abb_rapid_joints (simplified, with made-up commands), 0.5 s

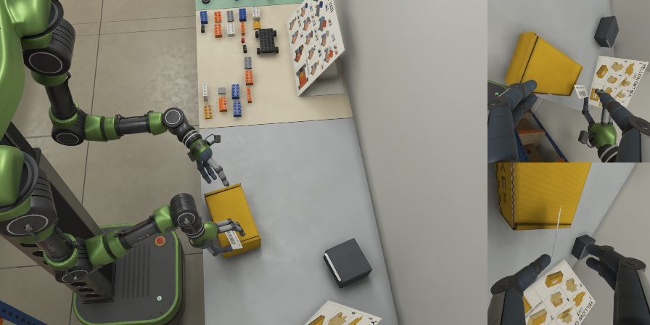R joints -18 -9 114 -22 -96 -11, 514 -151 970, 76 4 -65, 53 53 66, 53, tips 0 -36 146, 12 34 147, -12 34 147. L joints -2 -17 113 79 -52 104, 474 45 1010, 40 -58 -71, 45 -54 71, 95, tips 0 56 145, 12 -55 147, -12 -56 146. Torso joints 748. Base. Camera 544 -686 2419, 1 49 -87, 100 -7 -3
T_ROB_R: MoveAbsJ [-18.0,-9.4,113.8,-21.8,-95.9,-10.7], v10, fine, tool0;
T_ROB_R: g_MoveTo 53.0;
T_ROB_R: Set_thumb [0.0,-36.0,145.5];
T_ROB_R: Set_index [11.5,34.1,146.6];
T_ROB_R: Set_middle [-11.5,34.0,146.7];
T_ROB_L: MoveAbsJ [-1.5,-16.9,112.8,79.1,-52.5,103.8], v10, fine, tool0;
T_ROB_L: g_MoveTo 94.9;
T_ROB_L: Set_thumb [0.0,56.4,145.1];
T_ROB_L: Set_index [11.5,-55.2,146.7];
T_ROB_L: Set_middle [-11.5,-55.9,146.1];
Set_torso [748.4];
Set_base [0.0,0.0,0.0];

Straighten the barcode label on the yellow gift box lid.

T_ROB_R: MoveAbsJ [-34.1,-5.6,105.6,-34.8,-96.9,5.1], v150, fine, tool0;
T_ROB_R: g_MoveTo 53.5;
T_ROB_R: Set_thumb [0.0,-35.8,145.6];
T_ROB_R: Set_index [11.5,34.5,146.7];
T_ROB_R: Set_middle [-11.5,34.7,146.7];
T_ROB_L: MoveAbsJ [-3.5,-13.1,106.1,85.1,-51.5,98.4], v60, fine, tool0;
T_ROB_L: g_MoveTo 94.8;
T_ROB_L: Set_thumb [0.0,56.2,145.1];
T_ROB_L: Set_index [11.5,-55.3,146.6];
T_ROB_L: Set_middle [-11.5,-55.5,146.0];
